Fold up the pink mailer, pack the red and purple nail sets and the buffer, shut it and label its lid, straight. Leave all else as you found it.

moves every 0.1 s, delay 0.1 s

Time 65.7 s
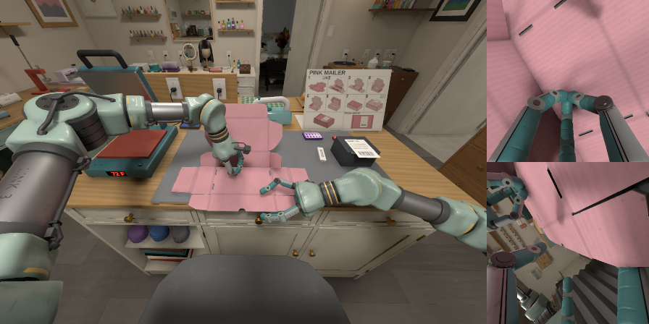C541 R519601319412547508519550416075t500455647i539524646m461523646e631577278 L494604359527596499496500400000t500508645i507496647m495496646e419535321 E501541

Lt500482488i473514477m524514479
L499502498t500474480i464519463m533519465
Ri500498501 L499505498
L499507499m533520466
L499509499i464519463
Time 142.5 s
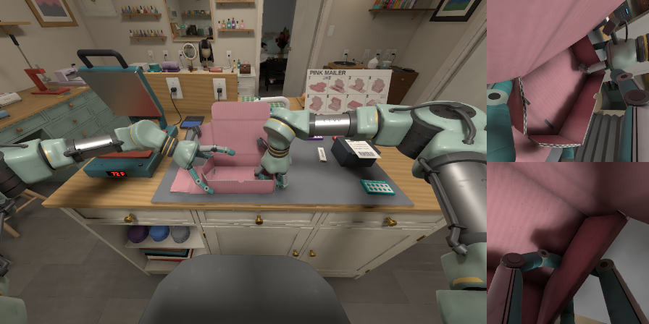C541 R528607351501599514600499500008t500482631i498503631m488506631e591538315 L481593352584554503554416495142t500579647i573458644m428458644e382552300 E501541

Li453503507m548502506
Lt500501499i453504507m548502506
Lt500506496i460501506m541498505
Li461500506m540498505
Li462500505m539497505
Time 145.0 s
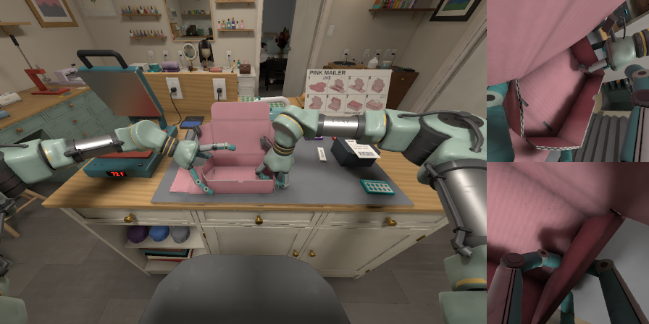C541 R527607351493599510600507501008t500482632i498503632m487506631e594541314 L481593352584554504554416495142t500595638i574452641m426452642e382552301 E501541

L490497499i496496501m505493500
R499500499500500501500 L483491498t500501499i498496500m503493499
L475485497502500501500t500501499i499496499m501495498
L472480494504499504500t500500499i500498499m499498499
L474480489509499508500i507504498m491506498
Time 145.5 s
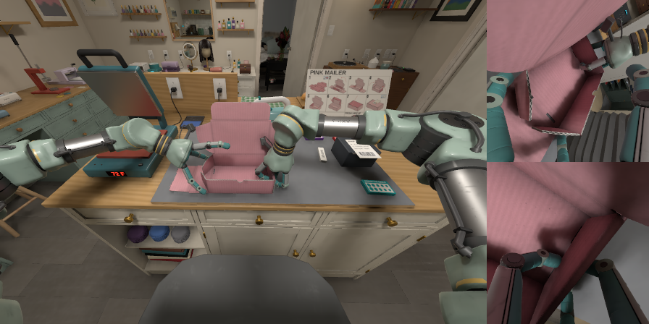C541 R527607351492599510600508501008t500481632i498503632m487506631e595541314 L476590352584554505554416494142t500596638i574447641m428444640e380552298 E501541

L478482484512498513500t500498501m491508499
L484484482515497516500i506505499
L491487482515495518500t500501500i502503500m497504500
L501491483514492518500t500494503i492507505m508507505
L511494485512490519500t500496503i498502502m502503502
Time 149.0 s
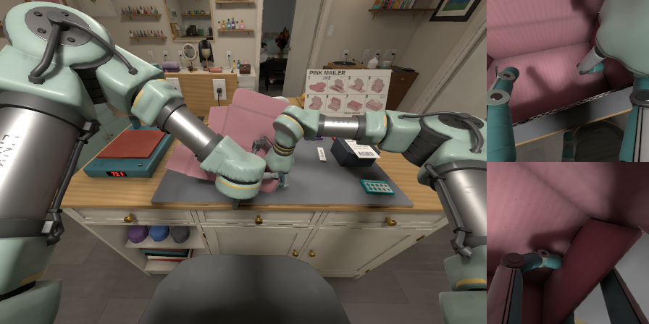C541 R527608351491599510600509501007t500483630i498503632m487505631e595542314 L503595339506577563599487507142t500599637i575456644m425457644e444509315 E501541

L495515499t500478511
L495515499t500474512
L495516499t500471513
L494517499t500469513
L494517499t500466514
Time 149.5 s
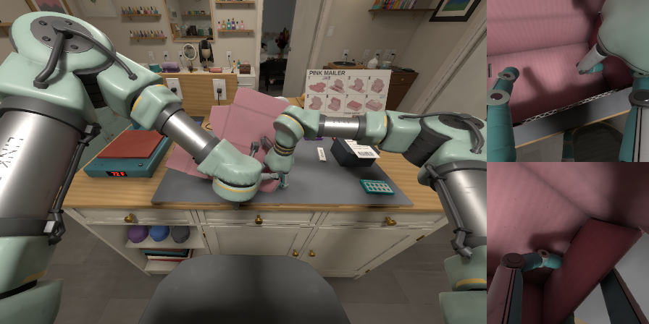C541 R527608351491599510600509501007t500483631i498503632m488506631e595542315 L503596340509577564598483506142t500600637i575456644m424456644e443511317 E501541

L493517499t500463514
L493517499t500461514m501501501
Lt500458514m502501501
Lt500466513i499501501
Lt500481509i494504503m507504503
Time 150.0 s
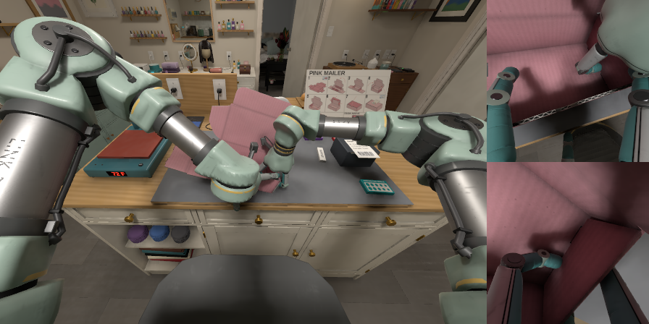C541 R527608352491599510600509501007t500483631i498503632m488506631e595542315 L504597340511576564598481506142t500598638i575456644m423456643e442512317 E501541

Lt500484508i491506504m509505504
Lt500484507m509505504
L494512499t500483509
L494506498i497501501
L495499498500501512500
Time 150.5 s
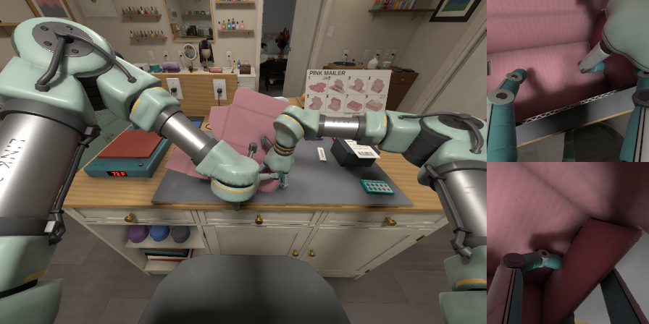C541 R527608351491599510600509501007t500483631i498503632m487506631e595542315 L503597340509577563598482508142t500603635i567462648m425459644e442512317 E501541

L497493498504502513500
L500489498508502513500
L503488498512503513500
L505488499514503513500
L507489499515503514500
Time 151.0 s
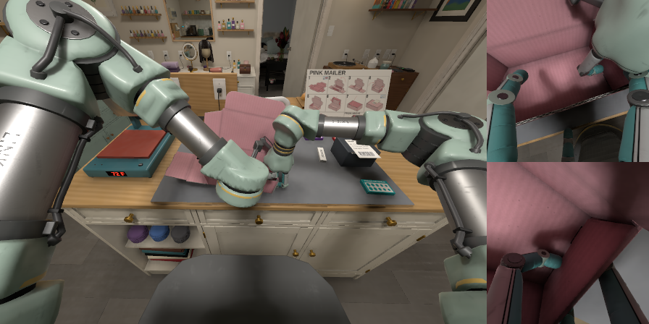C541 R527608351492599510600508501007t500482631i498502632m487505631e595542314 L503593339504572570599490505142t500592641i566462648m431460647e448507314 E501541

L507489498515502513500
Rt500506497m510496494 L507491498514502513500
L507492498513502511500
L506493498512501510500
L506495498511501507500t500499500
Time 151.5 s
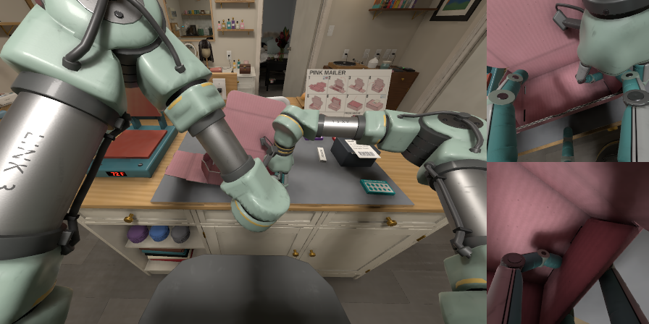C541 R527608351492599510600508501007t500482631i498502632m488505631e594542314 L506588339497557582600505501142t500584645i566462648m432461647e466501308 E501541

L505497498507500505500t500495502i495502502m505503503
L505499498t500494502i493504502m507504503
L504499499t500491504i490506501m511506503
Lt500491504i491505501m510506502
Lt500492502i492505500m509505501
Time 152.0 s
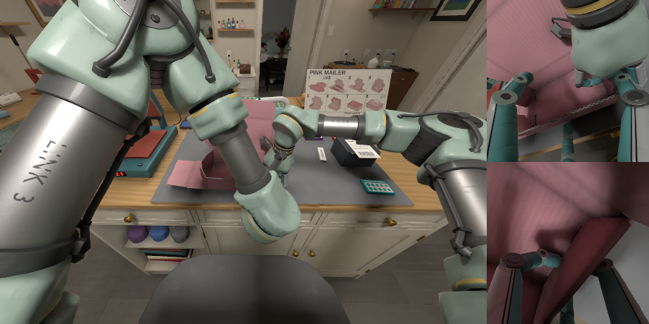C541 R527608351492599510600508501007t500481632i498502632m488505631e594542314 L508587338494550586599510501124t500576648i557467650m441466650e475500304 E501541

Lt500492501i493504500m508505500
Rt500508496 Lt500493500i492504500m508504500
Lt500497499i499500499m501500499
Lt500498498i502499498m499499498
Lt500497499i502499498m500500498
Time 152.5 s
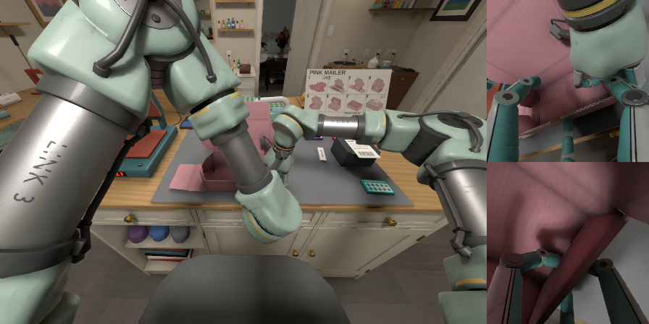C541 R527608351492599510600508501008t500481632i498502632m488505631e594542314 L509587338494550586599510501107t500568649i549472650m448470650e476500304 E501541

Lt500495499i498501498m503502498
Lt500492500i494503499m507504499
L497499498t500490499i494504499m508505499
Li495503499m506503499
Lt500493499i495503499m506503499
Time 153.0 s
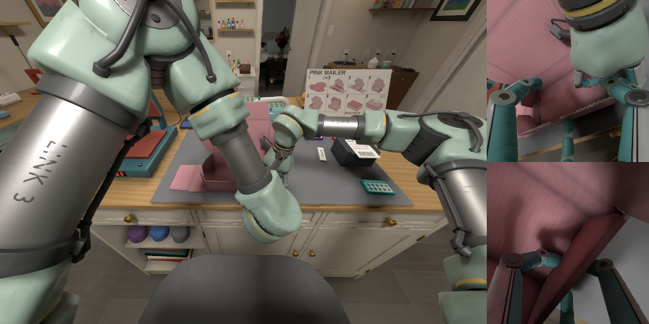C541 R527608351492599510600508501008t500481632i498502632m488505631e594542314 L509587338494550586600510501095t500561647i545474647m453473648e476500304 E501541

Lt500493499i496502499m506503499
Lt500494500
hold
Lt500497500i501499500m501500500
L497499500499501499500t500498500i502499500m500499500
L493498499497502497500t500502501i508496501m495497501
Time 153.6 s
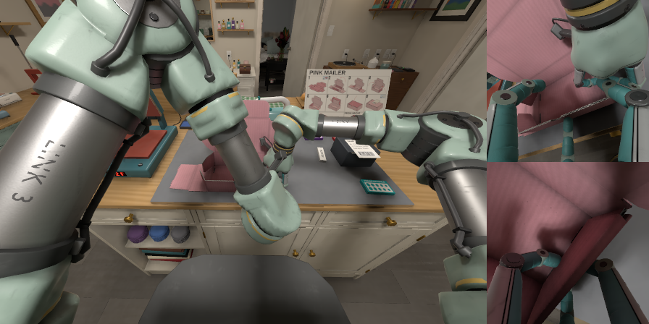C541 R527608351492599510600508501008t500481632i498502632m488505631e594542314 L508587338494550586600509501087t500558647i541476646m456475647e475500304 E501541

L492497499496503496500t500508500i514492500m489493500
L493496499496502496500t500510500i515492500m487493500
hold
L499497499
L501498499500500500500
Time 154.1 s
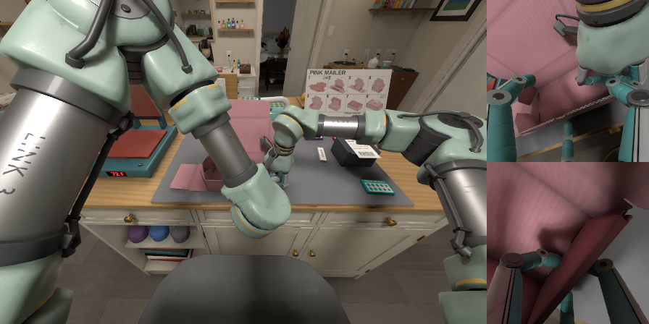C541 R527608351492599510600508501008t500481632i498502632m488505631e595542314 L506587338498554584600505499114t500566647i556468647m444468647e468499306 E501541

hold
L501499499
L500501499
L500503499
L499504499
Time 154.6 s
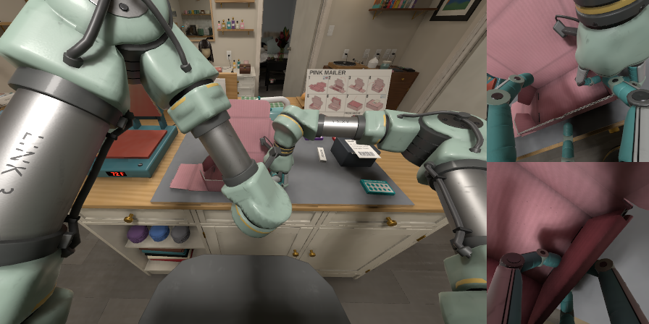C541 R527608351492599510600508501008t500481632i498502632m488505631e594542314 L507587338498554584600505499117t500567647i558467647m442467647e469499306 E501541

L499504499
L499504499
L498503499
L498503499
hold
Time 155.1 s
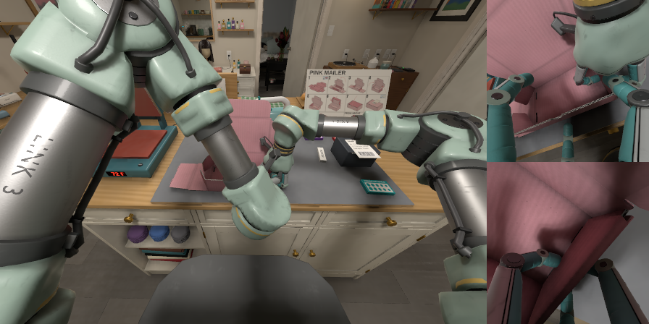C541 R527608351492599510600508501008t500481632i498502632m488505631e594542314 L507588338499554584600504499117t500567647i558467647m442467647e470501306 E501541

Lt500499500
hold
hold
L498504499
L498507499
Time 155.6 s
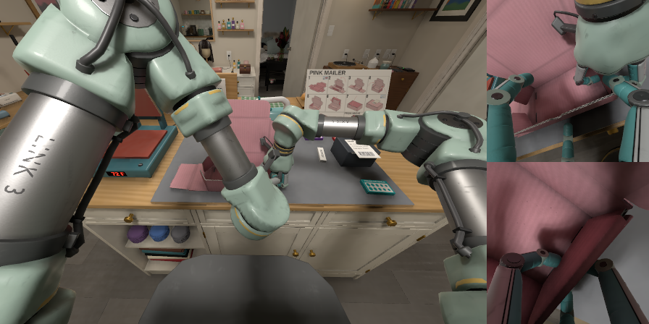C541 R527608351492599510600508501008t500481632i498502632m488505631e594542314 L507588338499554584600503499117t500567646i558467647m442467647e469501307 E501541

L498509499
L497511499
L497513499t500498501
L497514499t500497501
L496515499t500495501
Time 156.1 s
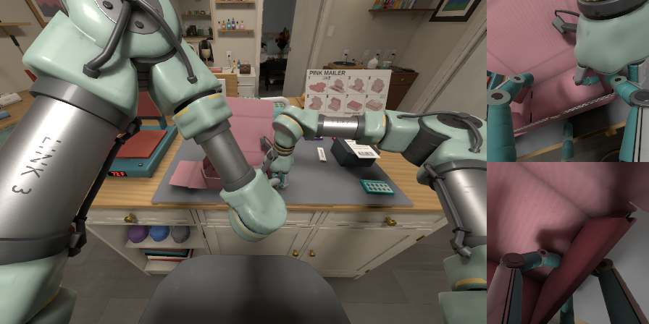C541 R527608351492599510600508501007t500481632i498502632m488505631e595542315 L507589339501552585600500499119t500570646i558467647m442467647e470502308 E501541

L496515499
Lt500491502
Lt500489503
Lt500486503
Lt500484503
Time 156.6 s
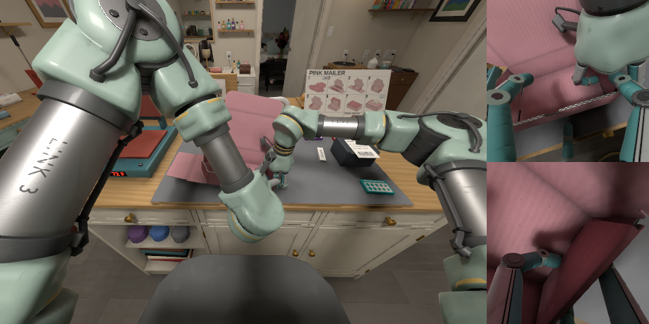C541 R527608351492599510600508501007t500482632i498502632m488505631e594542315 L507590339502552585600496499122t500575645i558467647m442467647e469504309 E501541

Lt500482503
Lt500481503
Lt500480503
Lt500479503
L493512499t500480503
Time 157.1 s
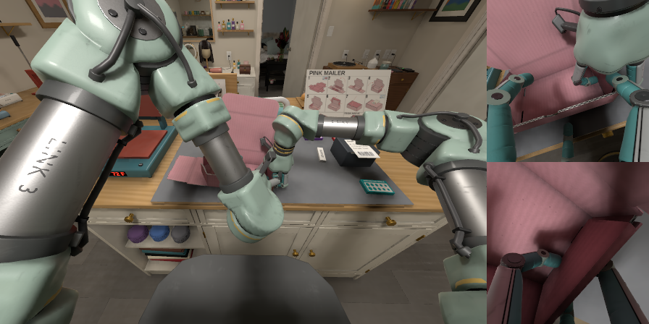C541 R527608351492599510600508501007t500481632i498502632m488505631e594542315 L507590339503552585600496499119t500571646i558467647m442467647e469504309 E501541

L492513499t500481502
L491514500
L491514500
L490515500t500486501
L489516500
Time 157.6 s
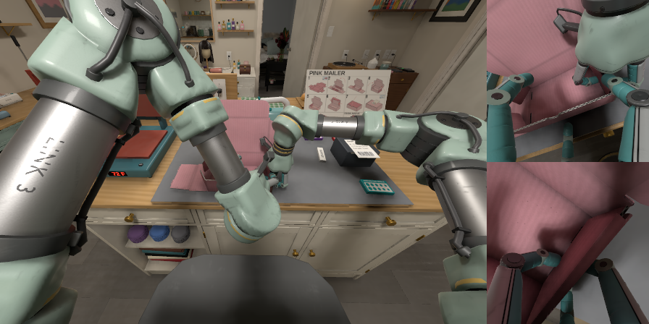C541 R527608352492599510600508501007t500480633i498502632m488505631e594542315 L507590339504552586600495499116t500566647i558467647m442467647e468503309 E501541

L489516500
L490516500
L491516499
hold
Lt500481502
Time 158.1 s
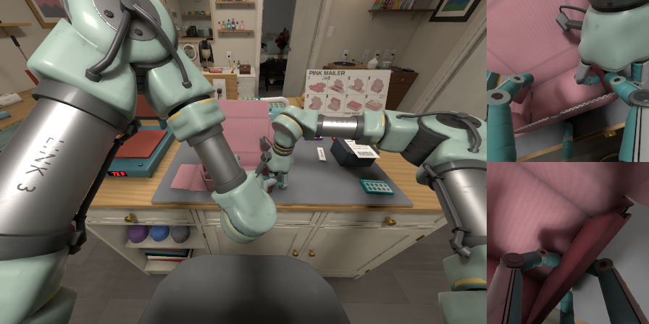C541 R527608352492599510600508501007t500480633i498502632m488505631e594542315 L505590339504551586600494499119t500570646i558467647m442467647e467504310 E501541

Lt500480502
hold
Lt500479502
Lt500478502
hold
L493514499t500477502
L496509499t500476501
L499501499
L499493499t500476501
L496486499t500477501
R502500499 L493481499
